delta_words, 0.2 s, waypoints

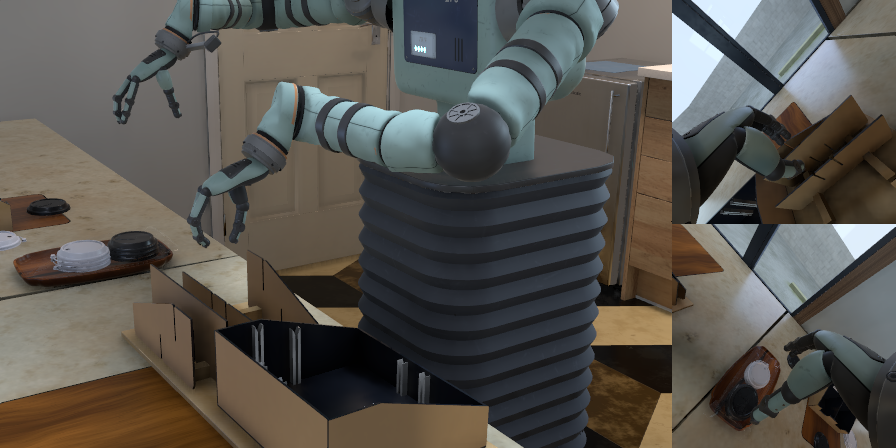R -323 279 1513, 0 100 0, -85 0 -52, 81, tips 13 -10 103, 18 89 104, 3 90 105. L -161 379 1146, -10 99 -7, 83 12 54, 34, tips 13 -16 104, 18 -62 105, 4 -63 105. Base. Camera 556, 0 30 95, 100 0 0

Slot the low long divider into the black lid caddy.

R left 1 down 1 tipaway 0t500500500 L down 21 near 1 tipaway 0 close 4t500496500i500503500m500503500 B500499500
